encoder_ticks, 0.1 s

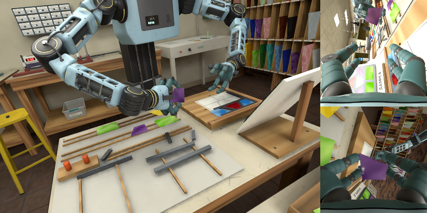R joints 26 62 -58 95 141 -66 -121, 354 -145 951, -19 93 -31, -25 25 93, 44, tips 19 -32 117, 19 29 116, -19 34 117, -19 -32 117. L joints 63 51 -112 100 -151 -34 -145, 410 25 964, 18 -97 -13, -20 9 -98, 62, tips 19 39 131, 19 -39 131, -19 -39 131, -19 38 131. Torso joints 797. Base. Camera 818 -554 1211, -74 52 -43, 62 77 -13
2342,2758,1383,3124,3650,1301,670,44,19,-32,117,19,29,116,-19,34,117,-19,-32,117,2766,2631,770,3181,327,1659,401,62,19,39,131,19,-39,131,-19,-39,131,-19,38,131,797,0,0,2048

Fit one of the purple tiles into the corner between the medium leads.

2299,2624,1415,3077,3727,1378,720,43,19,-31,116,19,28,116,-19,30,117,-19,-29,116,2759,2500,763,3031,280,1515,362,62,19,39,131,19,-39,131,-19,-39,131,-19,39,131,797,0,0,2048
